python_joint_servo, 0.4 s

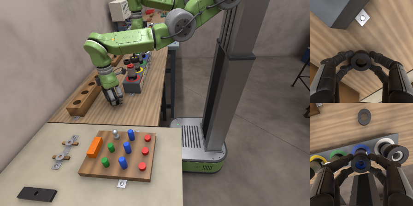R joints -18 -46 90 60 131 132 -107, 392 -95 996, 0 0 -100, -23 -97 0, 34, tips 19 -26 146, 18 24 146, -18 24 146, -18 -26 146. L joints 14 -19 66 42 35 -108 -27, 467 294 876, 0 0 -100, -67 74 0, 37, tips 18 26 146, 18 -26 147, -18 -26 146, -18 25 147. Torso joints 830. Base. Camera 191 822 1304, 12 -76 -64, -99 -10 -7
right.servo_j([-0.320, -0.801, 1.576, 1.055, 2.293, 2.311, -1.870])
right.gripper.move(0.034)
right.move_thumb(0.019, -0.026, 0.146)
right.move_index(0.018, 0.024, 0.146)
right.move_middle(-0.018, 0.024, 0.146)
right.move_ring(-0.018, -0.026, 0.146)
left.servo_j([0.246, -0.334, 1.152, 0.738, 0.604, -1.890, -0.471])
left.gripper.move(0.037)
left.move_thumb(0.018, 0.026, 0.146)
left.move_index(0.018, -0.026, 0.147)
left.move_middle(-0.018, -0.026, 0.146)
left.move_ring(-0.018, 0.025, 0.147)
torso.move(0.830)
base.move(0.000, 0.000, 0.000)

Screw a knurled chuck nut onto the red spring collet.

right.servo_j([-0.319, -0.710, 1.410, 1.200, 2.206, 2.437, -1.037])
right.gripper.move(0.016)
right.move_thumb(0.019, -0.009, 0.140)
right.move_index(0.018, 0.002, 0.138)
right.move_middle(-0.018, 0.003, 0.138)
right.move_ring(-0.018, -0.002, 0.138)
left.servo_j([0.241, -0.354, 1.206, 0.739, 0.630, -1.941, -0.408])
left.gripper.move(0.016)
left.move_thumb(0.018, 0.008, 0.140)
left.move_index(0.018, -0.002, 0.138)
left.move_middle(-0.018, -0.001, 0.137)
left.move_ring(-0.018, 0.002, 0.138)
